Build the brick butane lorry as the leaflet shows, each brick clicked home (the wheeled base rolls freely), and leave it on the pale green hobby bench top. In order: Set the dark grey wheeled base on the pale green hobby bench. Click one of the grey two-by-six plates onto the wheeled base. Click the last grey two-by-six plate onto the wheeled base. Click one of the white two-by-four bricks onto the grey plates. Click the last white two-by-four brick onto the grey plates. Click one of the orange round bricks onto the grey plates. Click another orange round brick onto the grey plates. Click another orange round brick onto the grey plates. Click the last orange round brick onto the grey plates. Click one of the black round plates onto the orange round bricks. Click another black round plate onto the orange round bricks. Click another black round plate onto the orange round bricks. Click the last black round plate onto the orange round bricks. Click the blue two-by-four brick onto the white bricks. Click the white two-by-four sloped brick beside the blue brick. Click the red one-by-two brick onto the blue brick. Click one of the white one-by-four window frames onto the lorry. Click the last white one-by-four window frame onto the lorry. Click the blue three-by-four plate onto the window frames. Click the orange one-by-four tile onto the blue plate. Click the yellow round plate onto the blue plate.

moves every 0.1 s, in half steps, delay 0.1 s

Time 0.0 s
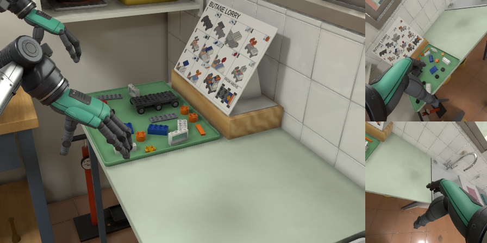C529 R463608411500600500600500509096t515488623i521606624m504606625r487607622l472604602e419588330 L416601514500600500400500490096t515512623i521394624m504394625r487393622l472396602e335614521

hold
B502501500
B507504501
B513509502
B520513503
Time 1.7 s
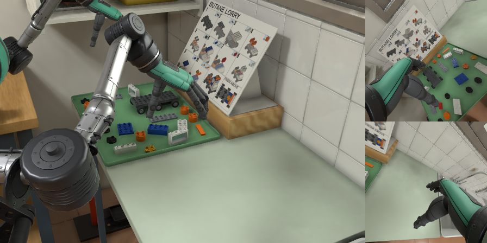C529 R504608452500600500599500514096t515488623i521606624m504606625r487607622l472604602e463588369 L452601552500600500401500486096t515512623i521394624m504394625r487393622l472396602e371614556

B515509502
B508505501
hold
hold
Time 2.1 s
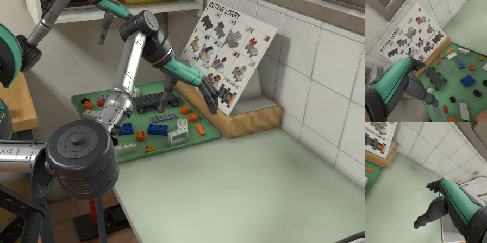C529 R508608456500600500599500514096t515488623i521606624m504606625r487607622l472604602e467588373 L456601556500600500401500486096t515512623i521394624m504394625r487393622l472396602e374614559

hold
hold
hold
hold
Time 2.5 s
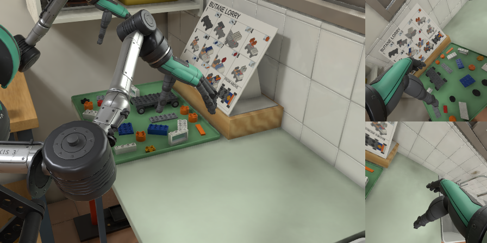C529 R507608455500600500599500514096t515488623i521606624m504606625r487607622l472604602e467588373 L455601556500600500401500486096t515512623i521394624m504394625r487393622l472396602e374614559

L500500500500502500500
L504506500499510503500
L511514503500518507500e510498501
L517522506500528512500e520498502
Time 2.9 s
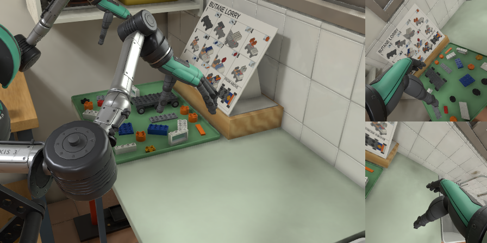C529 R507608455500600500599500514096t515488623i521606624m504606625r487607622l472604602e467588373 L456602556499600500400499490096t515512623i521394624m504394625r487393622l472396602e374614559

L524530505498538513500e526498501
L527538507498546513500e526496501
L528542509497552511500e528496500
L529546510496556509500e533492501
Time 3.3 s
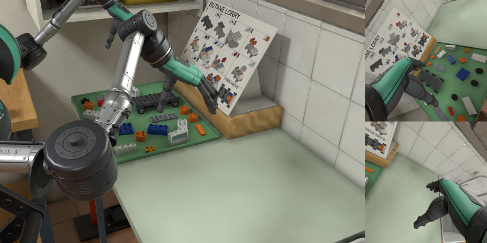C529 R507608455500600500599500514096t515488623i521606624m504606625r487607622l472604602e467588373 L461610558488599501404488524096t515512623i521394624m504394625r487393622l472396602e381613560

L533546513495558508500
L533548516495560503500e533484501
L530546519495558499500e531484500
L525546522492556495500e528482500
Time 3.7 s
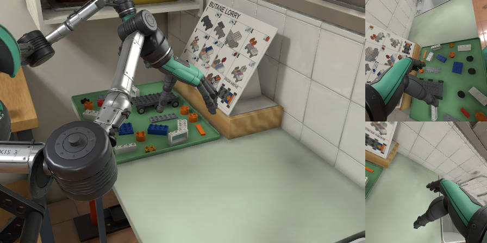C529 R507608455500600500599500514096t515488623i521606624m504606625r487607622l472604602e467588373 L468619561486599503423487562096t515512623i521394624m504394625r487393622l472396602e388609560

L522542524493550492500e526480501
L519536528494544490500e522478501
L513532530496536489500e520480502
L510526529496530489500e514480501
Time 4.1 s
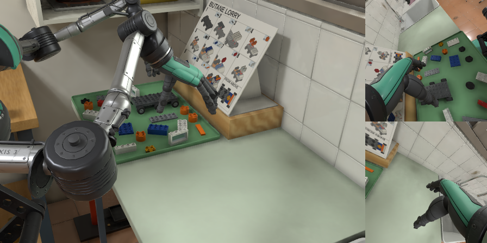C529 R507608455500600500599500514096t515488623i521606624m504606625r487607622l472604602e467589373 L472628567492600501446495584096t515512623i521394624m504394625r487393622l472396602e393605560

L505520525497524488500e513484502
L503514521498518489500e507490500
L502510515499512494500e507490500
L501506509501506497500e504496500
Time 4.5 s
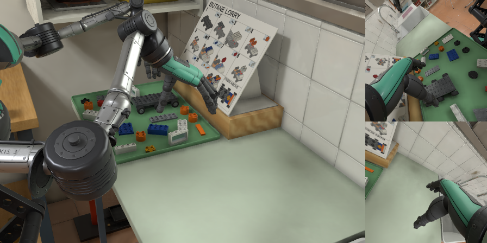C529 R507608455500600500599500514096t515488623i521606624m504606625r487607622l472604602e467589373 L473631571499600500458500591096t515512623i521394624m504394625r487393622l472396602e395603560

Le500498500
hold
hold
hold
hold
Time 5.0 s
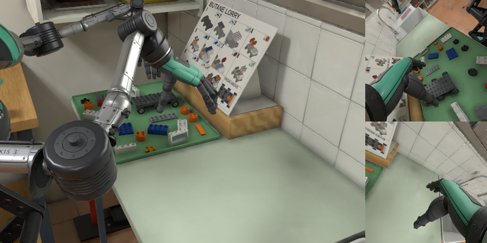C529 R507608455500600500599500514096t515488623i521606624m504606625r487607622l472604602e467588373 L473631572500600500459500591096t515512623i521394624m504394625r487393622l472396602e395602560

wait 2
Li501500500r500513502l500503502
Li502500500m501500500r501546492l502524507
Li502500500m502500500r502561468l506556494
Lr502550450l507561465
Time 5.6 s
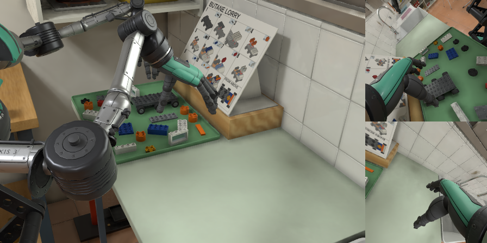C529 R507608455500600500599500514096t515488623i521606624m504606625r487607622l472604602e467588373 L473631572500600500459500591096t515512623i523395624m505394625r488439613l474424609e395602560

Lr501520456l504538454
Lr501504475l501510464
Ll500499488
Lt500499500i501503501m500501500r501501496l501499495
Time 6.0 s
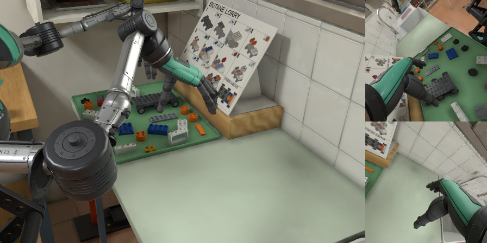C529 R507608455500600500599500514096t515488623i521606624m504606625r487607622l472604602e467588373 L473631572500600500459500591096t515512623i523394624m506394625r490460568l478462562e395602560

R504510491502494496500 L500504500t500495501i501508501m500505500r500500498
R509526480505486492500 L500514500
R515542466510478489500 L499540498t500492501i500505500m500505500
R518552456512472486500 L499570498i500502500m500505500
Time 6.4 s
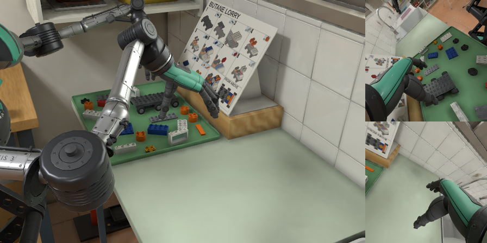C529 R509613452505600504597495523096t515488623i521606624m504606625r487607622l472604602e465593365 L473635572500600500459500591091t515506624i524403625m506399625r490460566l479461560e394603560

R519558454514470485500 L499582498t500498500i500501500m500501500
R519560454514470485500 L499580498t500494501i500504500m500503500r500500499l500500499
R519560454514470485500 L498566501t500499500i499500500r500500501
R521560453513470483500 L498554501i500499500r500500501
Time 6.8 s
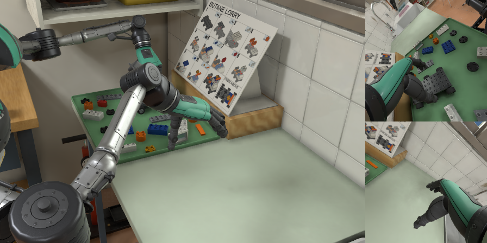C529 R514625443514598515589481542096t515488623i521606624m504606625r487607622l472604602e457602347 L473651572500600500459500591082t515501625i524406625m506402625r490460566l479461560e393608559

R522562454513468483500 L498540501t500502500r500500501
R522568454514468485500 L499532498
R521576457512472486500 L500520500t500501500
R516586465511478487500
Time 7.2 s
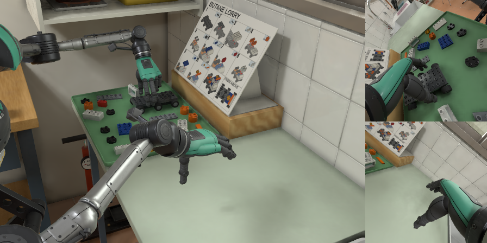C529 R519640434520594527574467558096t515488623i521606624m504606625r487607622l472604602e447607334 L473658572500600500459500591084t515503625i524403625m506403625r490460566l479461559e393610559

R510582478507486491500
R506568490
R501542497502498499500
hold
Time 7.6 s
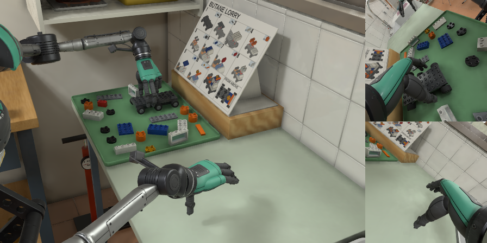C529 R520653431522593531569463562096t515488623i521606624m504606625r487607622l472604602e444611332 L473659572500600500459500591085t515503625i524403625m506403625r490460566l479461559e393610559

hold
R500498500
L499500498i500501500m500501500
L499502498t500496500i500505500m500505500
L500502500499500498500
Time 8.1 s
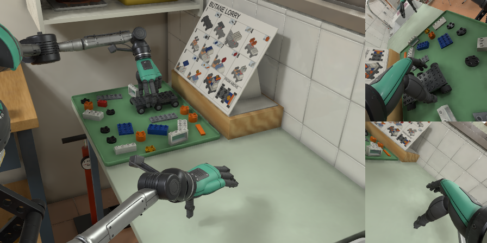C529 R520654431522592532569462562096t515488623i521606624m504606625r487607622l472604602e444612332 L473659572500600500459500591084t515503625i524404625m506404625r490460566l479461559e393610559

L500502500t500496500i500505500m501505500
Lt500496500i500505500m501505500
Lt500496500i500505500m500505500
Lt500496500i500505500m500505500
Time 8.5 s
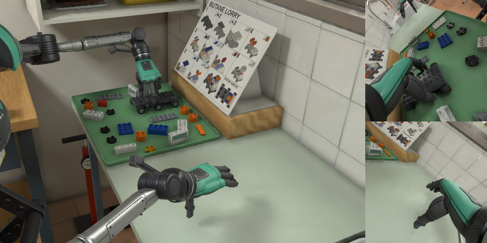C529 R520654431522592531569462562096t515488623i521606624m504606625r487607622l472604602e444612332 L473659572501600500459501591072t515497625i524411625m507410625r490460566l479461559e393611559

Lt500496500i500505500m500505500
Lt500496500i500505500m500505500
Lt500496500i500505500m500505500
Lt500496500i500501500m500505500
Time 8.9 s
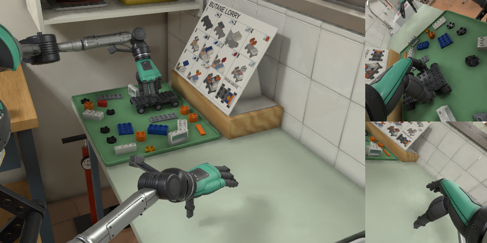C529 R520654431522592532569462562096t515488623i521606624m504606625r487607622l472604602e444612332 L473659572501600500459501591061t515493625i524417625m506416625r490460566l479461559e393611559

Lt500492500i499504500r500500499
Lt501478498i499510499m500509498r500500497l500500498
Lt502466494i499517498m499515496l501500497
Lt503465494i499517498m499516496r500500497
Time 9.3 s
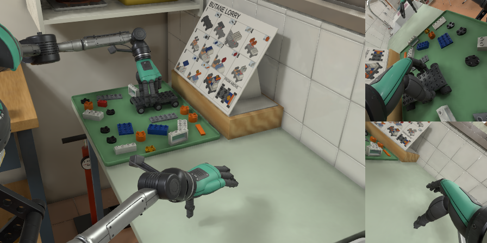C529 R520654431522592531569462562096t515488623i521606624m504606625r487607622l472604602e444612332 L473659572501600500459501591058t515491625i524418625m506418625r490460564l479461558e393611559

Lt503464492i499519497m499518495r500500497l501499497
Lm500519495r500500497
Lr500500497l500500498
L497498499i498519497r500500497l500500498
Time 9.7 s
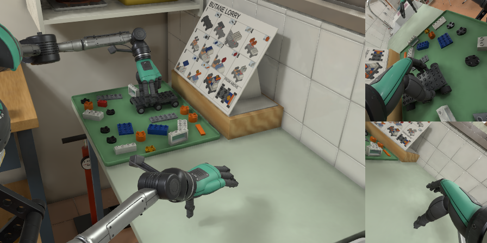C529 R520654431522592532569462562096t515488623i521606624m504606625r487607622l472604602e444612332 L473659572501600500459501591058t515490624i524418625m507418625r490460561l479460555e393611559

hold
Lr500499497l500499498
hold
hold
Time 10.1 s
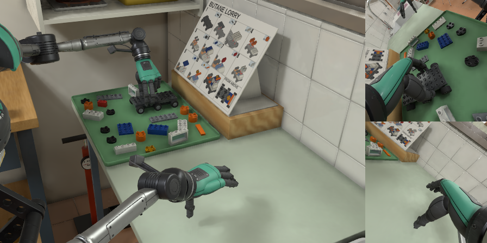C529 R520654431522592531569462562096t515488623i521606624m504606625r487607622l472604602e444612332 L473659571501600500459501591058t515490624i524418625m507418625r490459558l478459552e392610559

L502478496r500499499l500499499
L506458487500496500500
L515454459500486500500
L524464430500474500500r499499499e465480512
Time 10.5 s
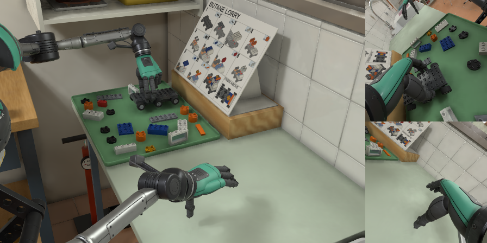C529 R520654431522592531569462562096t515488623i521606624m504606625r487607622l472604602e444612332 L474654570501600500457500590058t515490624i524418625m507418625r490458557l478459551e392609559

L530474410500468500500e465478512
L532482402499464498500
L536488397499462498500
L536490397499462498500
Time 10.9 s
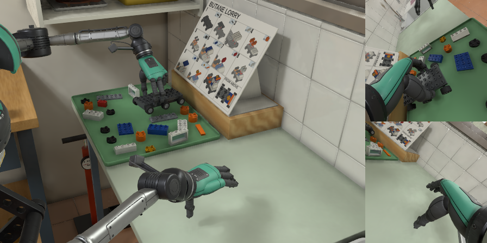C529 R520654431522592531569462562096t515488623i521606624m504606625r487607622l472604602e444612332 L481649548500600500434500575057t515490624i524418625m507418625r490458556l478458551e385605562

L535490395499464498500
L535490395499464498500
L537490394499462498500
L537490394499462498500
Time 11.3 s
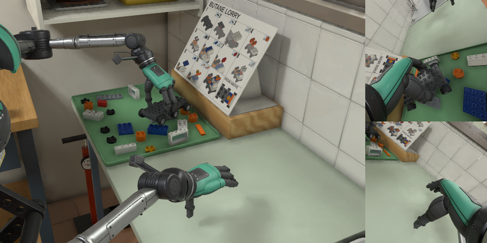C529 R520654431522592531569462562096t515488623i521606624m504606625r487607622l472604602e444612332 L488648529500600500419500558057t515490624i524418625m507418625r490458556l478458551e387607561

L535490395500462500500
L536490397500462500500
L536490397500462500500
L534490396500462500500
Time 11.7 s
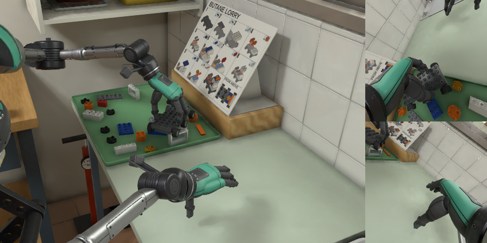C529 R520654431522592531569462562096t515488623i521606624m504606625r487607622l472604602e444612332 L496646505499600500405499531057t515490624i524418625m507418625r490458556l478458551e402616554

L534490396502462499500
L535490395501462497500
L535494395499462498500e585518424
L533502399500464500500
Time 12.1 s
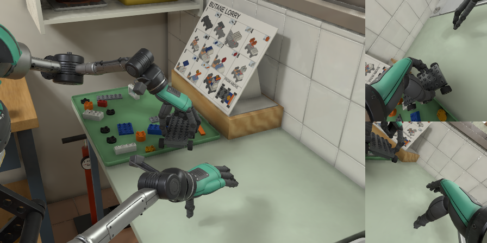C529 R520654431522592531569462562096t515488623i521606624m504606625r487607622l472604602e444612332 L504645484500600500400500504057t515490624i524418625m507418625r490458556l478458551e420623540

L530522405502466499500
L525544417502470499500
L517556446500480500500
L508558474500490500500
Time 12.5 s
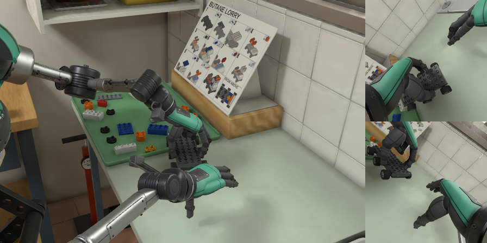C529 R520654431522592532569462562096t515488623i521606624m504606625r487607622l472604602e444612332 L510652467499600501401499483057t515490624i524418625m507418625r490458556l478458551e430627524

L502548492
L499536498
L500522500
L500512500
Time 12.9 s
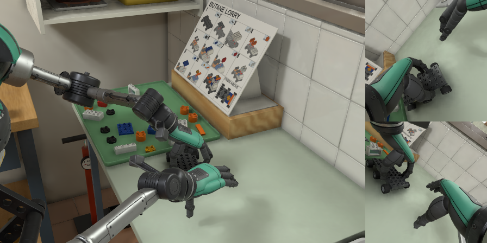C529 R520654431522592531569462562096t515488623i521606624m504606625r487607622l472604602e444612332 L510660466499600500402499482057t515490624i524418625m507418625r490458556l478458551e429630523

hold
hold
hold
hold
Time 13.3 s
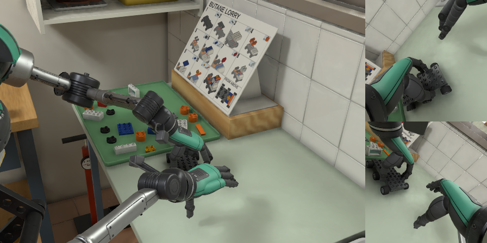C529 R520654431522592532569462562096t515488623i521606624m504606625r487607622l472604602e444612332 L510661466499600500402500482057t515490624i524418625m507418625r490458556l478458551e429630523

Lt501482498i500510499m499509498
L500498500t499500500i500501500m500501500
L500496500t500501500i500499500m500499500
L499494498t500501500i500498500m500498500
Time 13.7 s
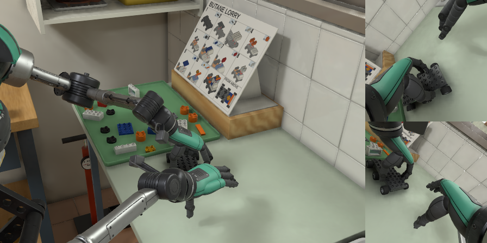C529 R520654431522592532569462562096t515488623i521606624m504606625r487607622l472604602e444612332 L510661466499600501402499482061t515493624i524418625m507417625r490458556l478458551e429630523

L499488498t501500500i500497500m500498500
L500480500t500501500i500497500m500497500
L500474500t500506500i500494500m500494500r500500503l500501501
L500476500t500504500i500496500m500496500r500501504l501502505e508486505
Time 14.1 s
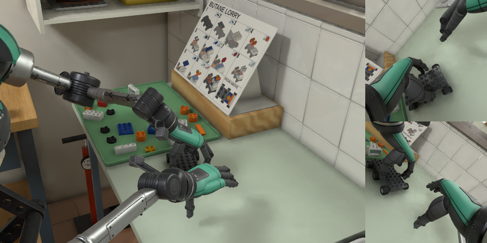C529 R520654431522592532569462562096t515488623i521606624m504606625r487607622l472604602e444612332 L510657466499600501402499482067t515495624i524413625m507413625r490458557l478459551e430629523

L500486500t500502500r501503505l500501504
Lt500499500r500501505l500501503
Lr500500504l500500502
L500498500t500499500r500499503
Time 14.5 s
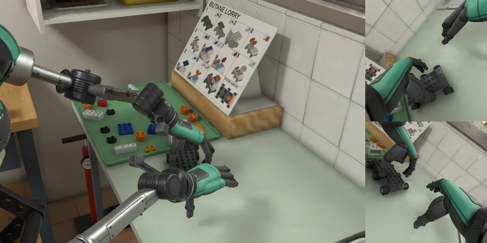C529 R520654431522592532569462562096t515488623i521606624m504606625r487607622l472604602e444612332 L510656466499600501402499482071t515497624i524411625m507411625r490460563l478460556e431627523

Lt500499500r500500501l501500502
Lt500501500i499497500m499505499
Lt500506500i496492500m498522491r500501501l500500502
Lt500512500i494487500m499541469
Lt500513499i494487499m500538455r500500501l500500501
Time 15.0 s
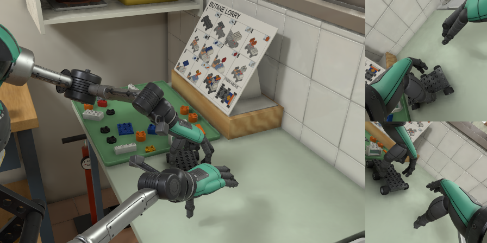C529 R520654431522592532569462562096t515488623i521606624m504606625r487607622l472604602e444612332 L510655466499600501402499482070t515500624i522405626m505426620r490460565l478460558e431627523

Lt500509498i495492498m502521461r500500501
hold
Lm500501493r500500501l501501501
Lm500500498
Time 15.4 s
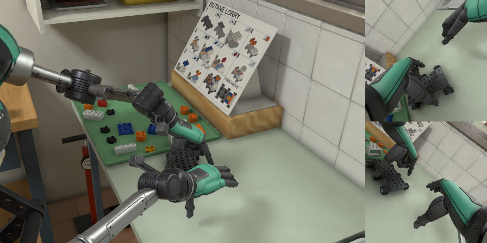C529 R520654431522592532569462562096t515488623i521606624m504606625r487607622l472604602e444612332 L510655466499600501402499482071t515511623i516394624m506456576r490460566l478460559e431627523

L498498501t500495502i500502501
L497490511500506500500t500487502i499507502
L495480526500512500500t500484500i499511502
L489476548500520500500t500488498i499512501
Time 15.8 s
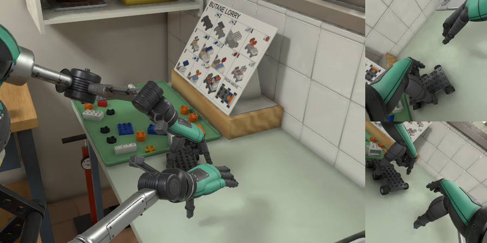C529 R520654431522592532569462562096t515488623i521606624m504606625r487607622l472604602e444612332 L510654467499600501401499484060t515503625i515400626m506456575r490460566l479461560e430627524

L484484568500530500500t500492493i500507499
L481492581498536501500t501490486
L480496587498540501500t501490485i500505491
L480498591500542500500t501491488i501510483
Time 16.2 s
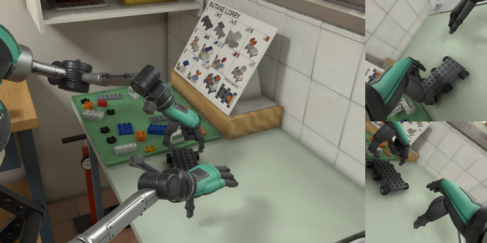C529 R520654431522592532569462562096t515488623i521606624m504606625r487607622l472604602e444612332 L506651483499600501401499510037t516486612i515412624m506456574r490460566l479461560e419624540

L480500591500542500500t501490494i501511483
L480500591500542500500t501492498i502509490
L480502591498542501500t500496500i501509497
L480500591498542501500i501504499
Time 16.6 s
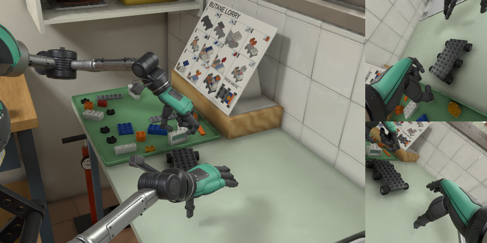C529 R520654431522592532569462562096t515488623i521606624m504606625r487607622l472604602e444612332 L502651502500600501408500540021t517477606i517426608m506456574r490460566l479461560e406618551

L480500591500542500500i500504500
L480500591500542500500
L477502590501542502500t500499500
L477502590500542500500t500499499i500502499m500500499r500500499l500500499
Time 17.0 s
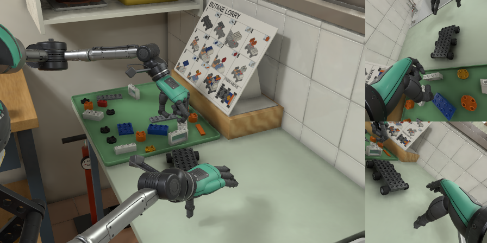C529 R520654431522592532569462562096t515488623i521606624m504606625r487607622l472604602e444612332 L497652521500600500424500565019t516477607i517430608m506456574r490460566l479461560e400614556

L479504589500542500500t501500500i500501500m500500499r500499500
L481510588501542502500t501500500i500499500m500501500
L480516584501542502500i500499500m500500501
L483526573501536502500
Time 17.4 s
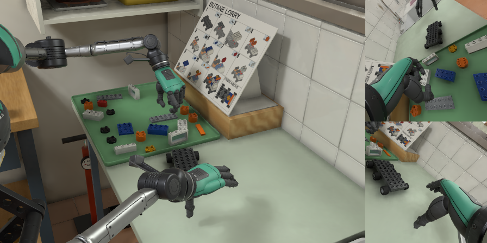C529 R520654431522592532569462562096t515488623i521606624m504606625r487607622l472604602e444612332 L493653538500600500444500583018t517477606i517430608m506457574r490459566l479461559e400613556

L486536562500530500500l500500501
L488540542500522500500
L492542526501512502500
L497538511503506501500
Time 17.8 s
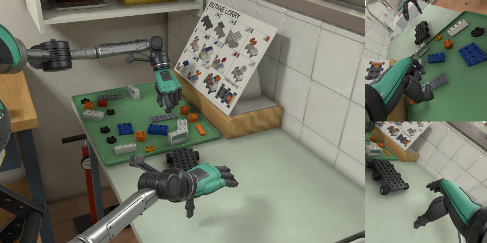C529 R520654431522592531569462562096t515488623i521606624m504606625r487607622l472604602e444612332 L491661549500600499461501592018t517476606i517430607m506456575r490459566l479461560e404615554

L498532504r500501500
L500520500
L500508500
hold
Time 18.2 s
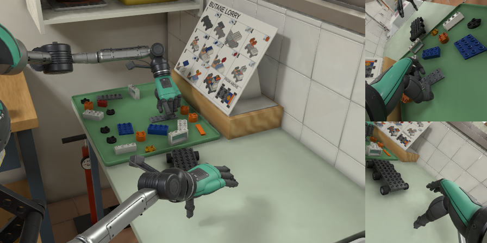C529 R520654431522592531569462562096t515488623i521606624m504606625r487607622l472604602e444612332 L490666550500600500462500593018t517476606i517430607m506456575r490460566l479461560e405616553

hold
L498504501t500496500i500504500
L498508501t500495500i500505500e499496503
L498508501
Li500505500
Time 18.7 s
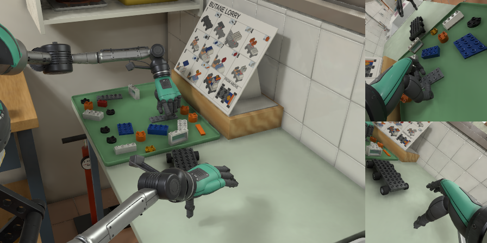C529 R520654431522592532569462562096t515488623i521606624m504606625r487607622l472604602e444612332 L490667550500600500462500593013t517473606i517433607m506456575r490460566l479461560e405616553

Li500505500
Lt500498500
Lt500497500i500505500
Lt500496500i500505500
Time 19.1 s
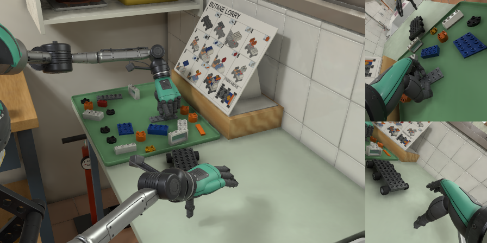C529 R520654431522592532569462562096t515488623i521606624m504606625r487607622l472604602e444612332 L490667550500600500462500593009t517471606i518438608m506456575r490460566l479461560e405616553

Lt500500499i500501499m500500499l500500499
Lt501497498i501503498m500500497r500500497l501499498
Ll501500497
Lt501495498i501504498m500500497r500500497l501500497
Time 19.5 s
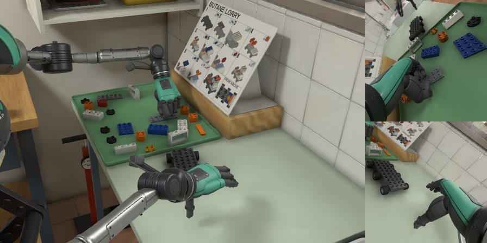C529 R520654431522592531569462562096t515488623i521606624m504606625r487607622l472604602e444612332 L490667550500600500462500593008t517470607i518438608m506456573r490460565l479461559e405616553

L501486497500498500500t500496498m500500497r500500497l500500497
L501466495m500500497r500500497
L509450476500486500500m500500497r500500497l500500498
L517448443500468500500m500500497r500500497l501499498
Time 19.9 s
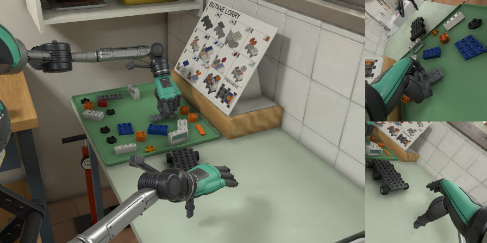C529 R520654431522592531569462562096t515488623i521606624m504606625r487607622l472604602e444612332 L490664550500600500462500592008t518470607i518438608m506456570r490460562l479461555e404615554

L524460416500452500500
L531474400500442500500m500500497r500499498l500499498
L533486392500438500500
L534490389499436498500
